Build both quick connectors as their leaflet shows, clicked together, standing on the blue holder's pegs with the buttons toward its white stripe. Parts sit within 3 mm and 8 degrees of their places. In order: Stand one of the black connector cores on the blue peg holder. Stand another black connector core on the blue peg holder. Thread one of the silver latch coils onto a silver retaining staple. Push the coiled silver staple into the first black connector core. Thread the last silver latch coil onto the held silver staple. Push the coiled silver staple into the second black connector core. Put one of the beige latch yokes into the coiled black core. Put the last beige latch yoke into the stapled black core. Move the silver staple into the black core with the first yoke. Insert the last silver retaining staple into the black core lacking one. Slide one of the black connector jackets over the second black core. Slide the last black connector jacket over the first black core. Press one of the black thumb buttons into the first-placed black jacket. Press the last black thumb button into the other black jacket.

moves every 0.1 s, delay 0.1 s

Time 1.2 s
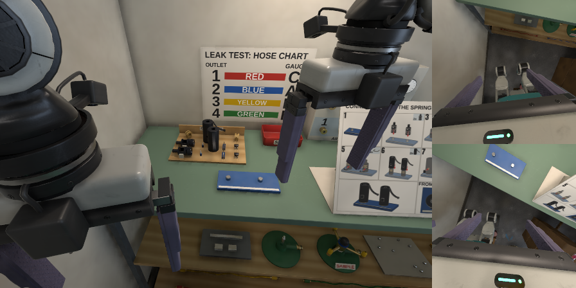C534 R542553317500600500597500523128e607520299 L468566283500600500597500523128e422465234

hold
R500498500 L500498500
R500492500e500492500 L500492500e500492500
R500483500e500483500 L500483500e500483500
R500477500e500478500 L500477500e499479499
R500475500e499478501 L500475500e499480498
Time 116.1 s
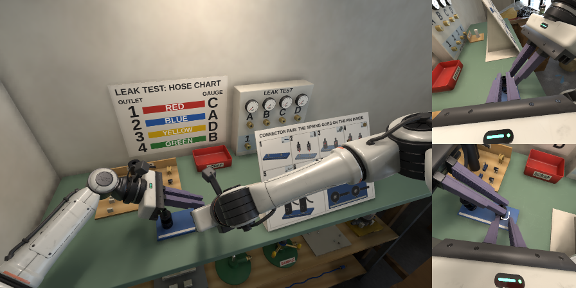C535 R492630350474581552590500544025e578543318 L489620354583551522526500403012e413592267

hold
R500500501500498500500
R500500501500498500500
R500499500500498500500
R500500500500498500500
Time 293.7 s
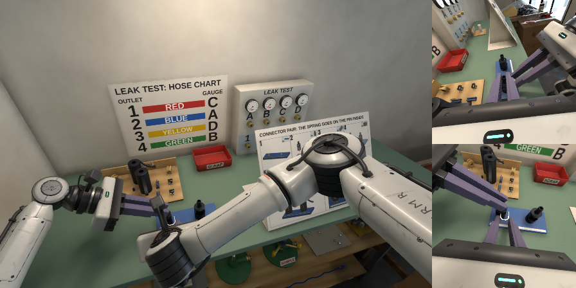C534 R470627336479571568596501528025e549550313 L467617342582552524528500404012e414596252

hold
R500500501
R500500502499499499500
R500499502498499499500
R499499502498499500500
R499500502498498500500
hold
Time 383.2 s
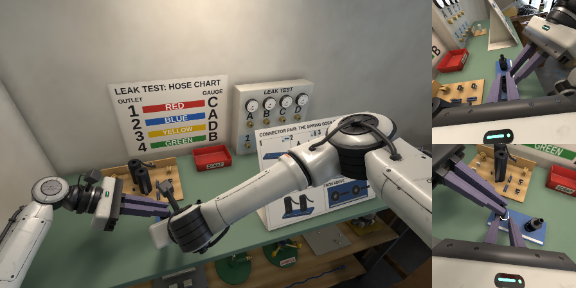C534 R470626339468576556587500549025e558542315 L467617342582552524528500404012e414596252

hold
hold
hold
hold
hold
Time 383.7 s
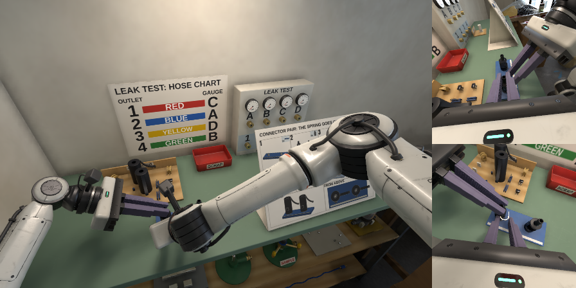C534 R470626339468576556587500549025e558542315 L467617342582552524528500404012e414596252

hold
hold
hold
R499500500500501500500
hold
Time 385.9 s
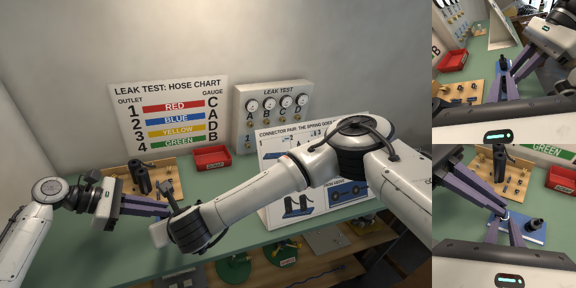C534 R470626339469576558588500547025e557543315 L467617342582552524528500404012e414596252

hold
hold
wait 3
R499500499500501500500
R499500499500502500500
hold
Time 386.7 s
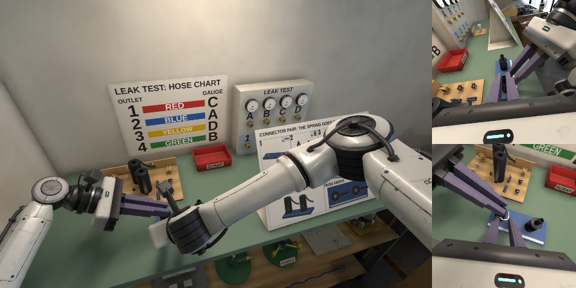C534 R469626339470576558589500546025e556543315 L467617342582552524528500404012e414596252

R500500500500501500500
hold
hold
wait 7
R500500501500499500500
R500500501500498500500
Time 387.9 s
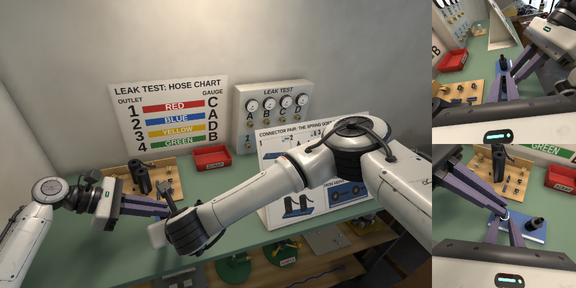C534 R469626339470576558589500546025e556543315 L467617342582552524528500404012e414596252

R500500501500498500500
hold
R500500500500499500500
hold
R500500500500499500500
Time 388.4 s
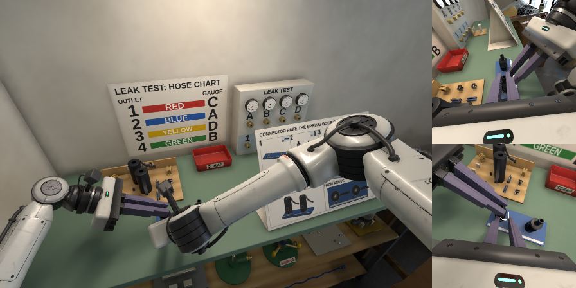C534 R470626339469576557588500548025e557543315 L467617342582552524528500404012e414596252

hold
R499500501
hold
hold
hold
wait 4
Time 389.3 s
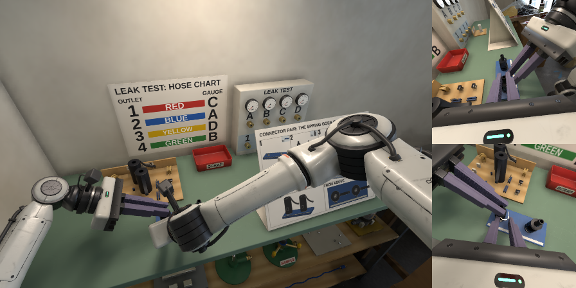C534 R469626339468576557587500549025e557543315 L467617342582552524528500404012e414596252

R500500500500501500500
R500500500500502500500
R500500500500502500500
R500500500500503500500
R500500500500503500500
R499500499500503500500
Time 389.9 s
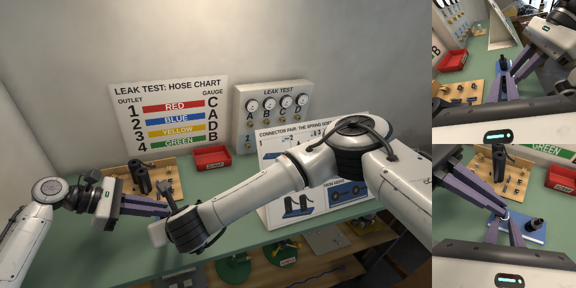C534 R469626339471576558589500545025e556543315 L467617342582552524528500404012e414596252

R499500499500503500500
R500500500500502500500
R500500500500502500500
R500500499
R500500499499501500500
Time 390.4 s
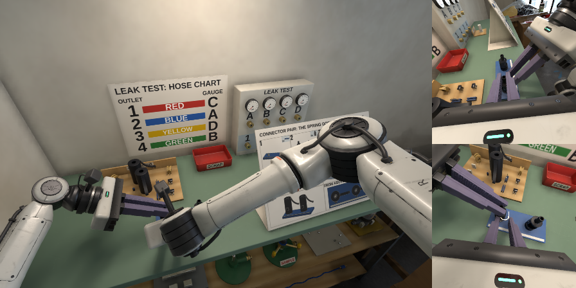C534 R469626339474576559591500541025e554544315 L467617342582552524528500404012e414596252

R500500499499501500500
hold
R500500499500501500500
hold
hold
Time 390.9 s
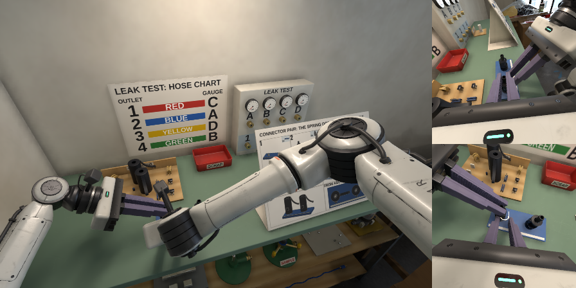C534 R469626339475577559592500539025e553544314 L467617342582552524528500404012e414596252

hold
hold
hold
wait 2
R501500498500502500500
R501500496500503500500
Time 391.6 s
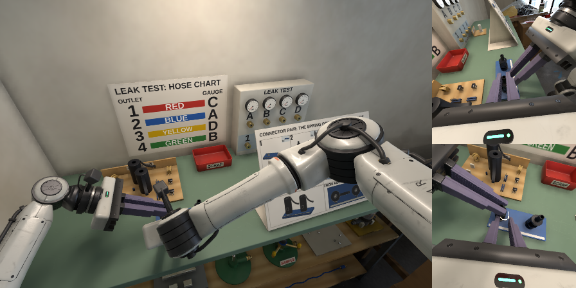C534 R469626339475577559592500539025e553544315 L467617342582552524528500404012e414596252

R501500493500503500500
R502500492500503499500
R503500490500503499500
R504500488499503500500 L500500500500500500514
R503499488499503500500 L500500500500500500505
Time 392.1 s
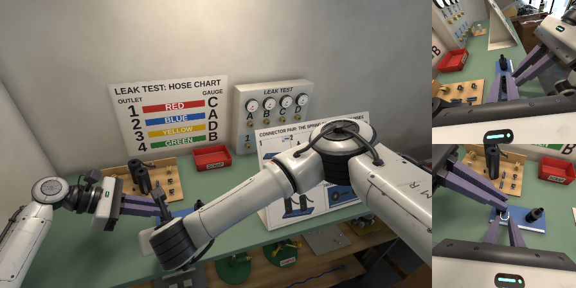C534 R471626333479577560595500533025e551545314 L467617342582552524528500404012e414596252

R501497489499503499500
R497494493499503499500
R495491497498503499500
R494490500498503499500 L500500500500500500493
R494491502498503499500
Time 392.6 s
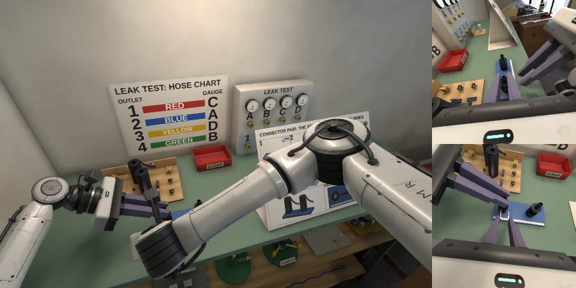C534 R470623330483579559596500528025e548544314 L467617342582552524528500404017e414596252

R495495505498502500500
R497499507498500500500
R497500508498499500500
R498499508498500500500
R498500505498500499500 L498500500
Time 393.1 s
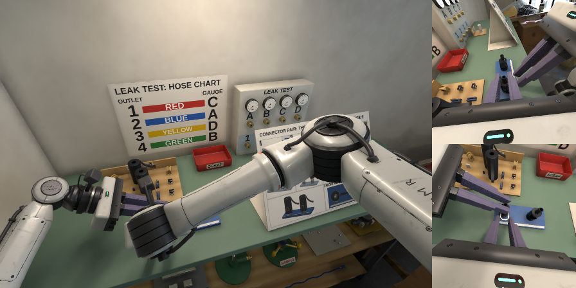C534 R467621333485581556597500526025e546542314 L467617342582552524528500404019e414596252

R499502502498500499500 L496501499500500500497
L495501499
L496501499
L498500499
hold
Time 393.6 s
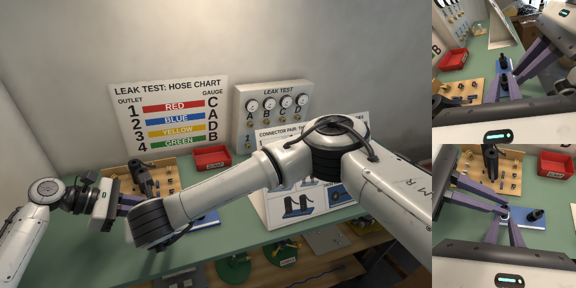C534 R467622334486582555597500526025e546542314 L465617341582552524528500404016e413596251

hold
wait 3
L500501500
hold
L500502500
hold
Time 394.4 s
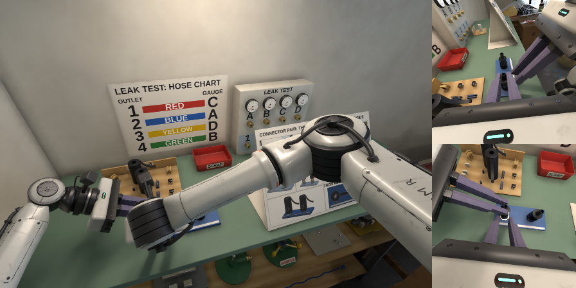C534 R467622334486582555597500526025e546542314 L465618341582552524528500404016e413596251

L500501500
hold
hold
hold
hold
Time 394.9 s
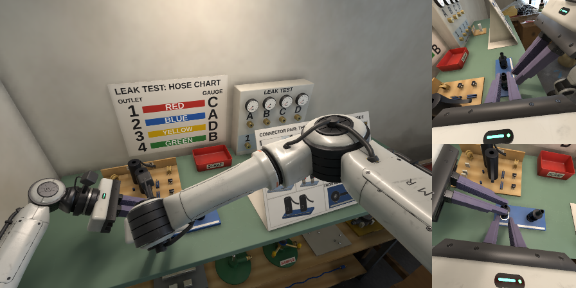C534 R467622334486583555597500526025e546542314 L465618341582552524528500404016e413596251

hold
R501500499
hold
hold
R501500499
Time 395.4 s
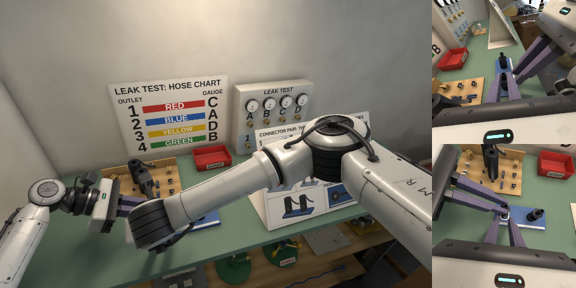C534 R467622334485582555596500526025e546542314 L465618341582552524528500404016e413596251

hold
R500500499
R500500499
hold
hold
hold
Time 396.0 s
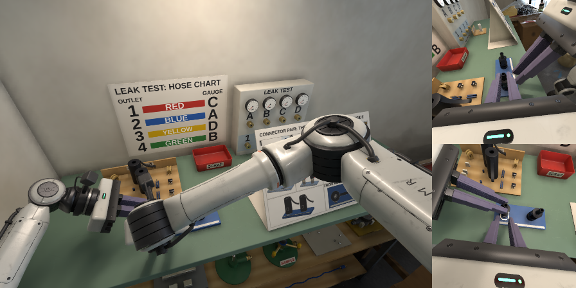C534 R467622333486582555597500526025e546542314 L465618341582552524528500404016e413596251

hold
hold
hold
hold
hold
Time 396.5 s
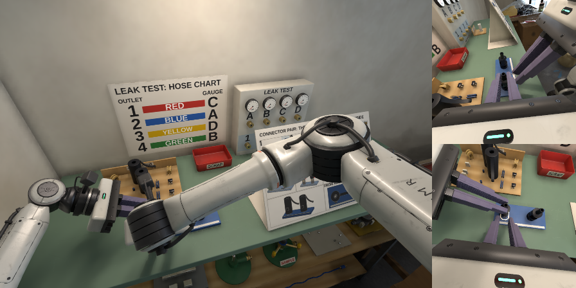C534 R467622333486582555597500526025e546542314 L465618341582552524528500404016e413596251

hold
hold
hold
hold
hold
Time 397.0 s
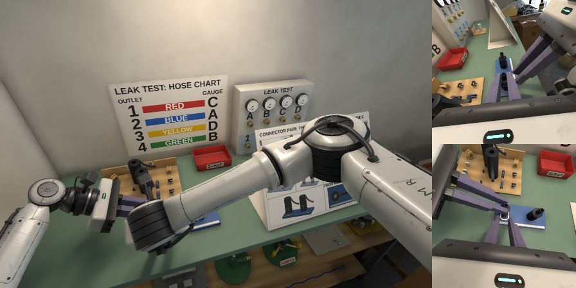C534 R467622333486582555597500526025e546542314 L465618341582552524528500404016e413596251

hold
hold
hold
hold
hold
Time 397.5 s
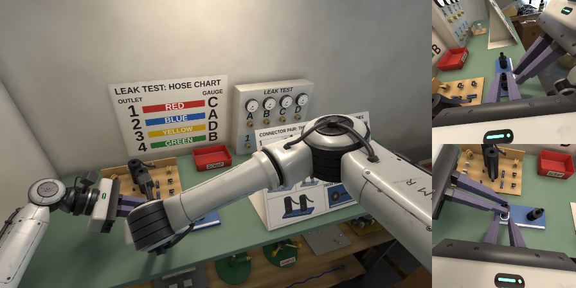C534 R467622333486582555597500526025e546542314 L465618341582552524528500404016e413596251

L500499500
hold
hold
L501499500
L502498501
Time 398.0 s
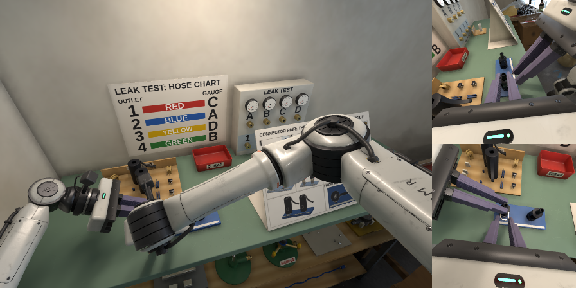C534 R467622333486582555597500526025e546542314 L465617341582552524528500404016e413596251

L503498501
L504499501
L504500501
L503500501
hold
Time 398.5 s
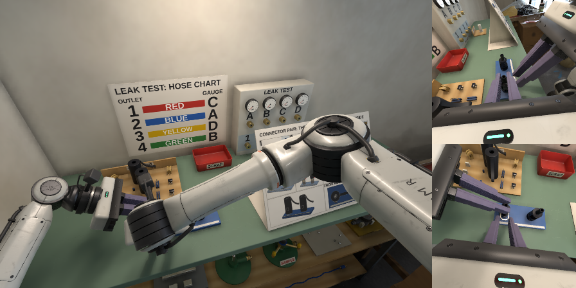C534 R467622333486582555597500526025e546542314 L466617342582552524528500404016e414596252

hold
hold
hold
hold
R500500500501500500500
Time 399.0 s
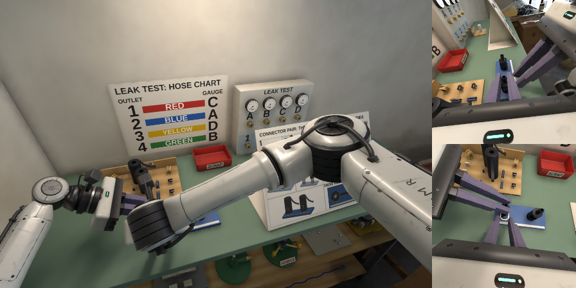C534 R467622333486582555597500526025e546542314 L467617342582552524528500404016e414596252

R500500500502500501500
R500500500502500501500
hold
R500500500502500500500
hold
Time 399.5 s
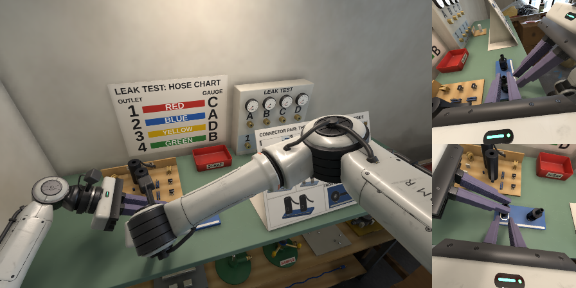C534 R467622333485581557597500526025e546543314 L467617342582552524528500404016e414596252

R500500500502500501500
R500500500502500501500
R500501500502500501500
hold
R500500500502500500500
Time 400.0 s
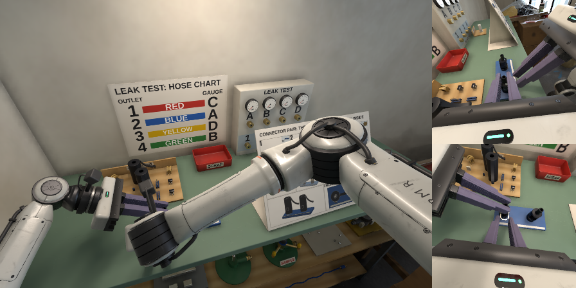C534 R467622333484578560597500526025e546543313 L467617342582552524528500404016e414596252

hold
R500500500502500501500
R500500500502500501500
R500500501502500501500
hold
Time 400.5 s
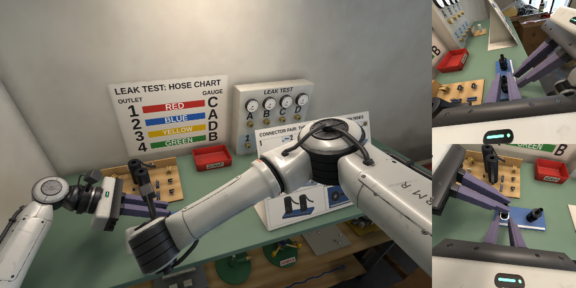C534 R467622333483576563597500526025e546544313 L467617342582552524528500404016e414596252

R500500500502500500500
R500500500502500500500
R500500500502500501500
hold
R500500500502500500500
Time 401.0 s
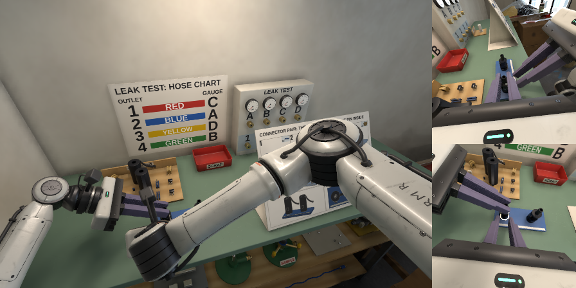C534 R467622333482574565597500526025e545544313 L467617342582552524528500404016e414596252

R500500500502500500500
R500500500502500501500
hold
hold
hold
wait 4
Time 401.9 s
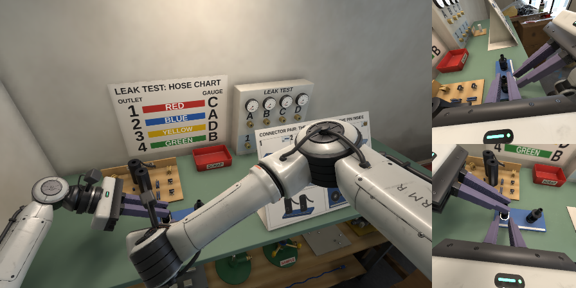C534 R467622333481572567597501526025e545545313 L467617342582552524528500404016e414596252

R501500497
R502500495
R502500494
R502501493
R502501493
R503501494
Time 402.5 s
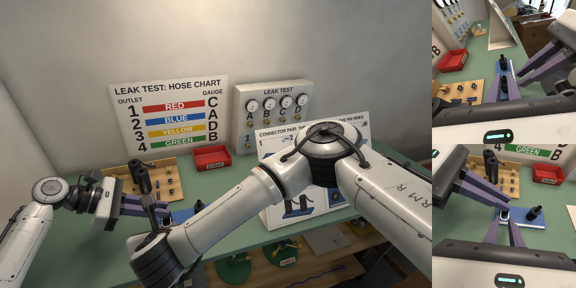C534 R468622331481572567597501526025e545545313 L467617342582552524528500404016e414596252

R504503496
R504505498500499500500
R504506500500498500500
R504506501500497500500 L500500500500500500494
R504506502
